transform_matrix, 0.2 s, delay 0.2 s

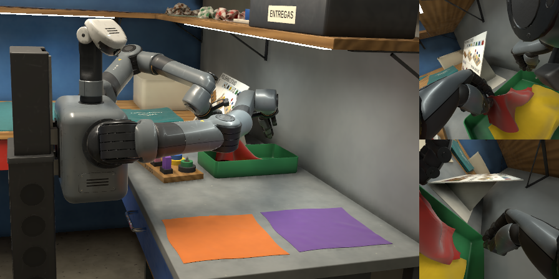R 711 220 113, 41 18 -90, 21 93 29, 0, tips 16 40 123, 24 51 125, 6 54 125, -13 40 66. L 535 219 114, 43 3 -90, -40 -89 -21, 0, tips 16 -47 120, 25 -62 125, 6 -62 122, -14 -43 57. Base. Camera -149 -1466 549, 34 91 -24, 94 -34 5
right matrix: -0.889 0.212 0.407 0.711 0.306 0.935 0.181 0.220 -0.342 0.286 -0.895 0.113; gripper: 0.000; thumb: 0.016 0.040 0.123; index: 0.024 0.051 0.125; middle: 0.006 0.054 0.125; ring: -0.013 0.040 0.066
left matrix: 0.811 -0.398 0.430 0.535 -0.451 -0.892 0.025 0.219 0.373 -0.214 -0.903 0.114; gripper: 0.000; thumb: 0.016 -0.047 0.120; index: 0.025 -0.062 0.125; middle: 0.006 -0.062 0.122; ring: -0.014 -0.043 0.057
base: 0.000 0.000 0.000

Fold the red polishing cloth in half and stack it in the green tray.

right matrix: -0.889 0.211 0.407 0.710 0.306 0.935 0.182 0.215 -0.342 0.286 -0.895 0.118; gripper: 0.002; thumb: 0.017 0.030 0.124; index: 0.025 0.066 0.126; middle: 0.006 0.067 0.125; ring: -0.013 0.041 0.065
left matrix: 0.810 -0.398 0.431 0.534 -0.455 -0.890 0.033 0.218 0.371 -0.223 -0.902 0.120; thumb: 0.020 -0.068 0.109; index: 0.024 -0.044 0.118; middle: 0.006 -0.054 0.118; ring: -0.013 -0.043 0.056
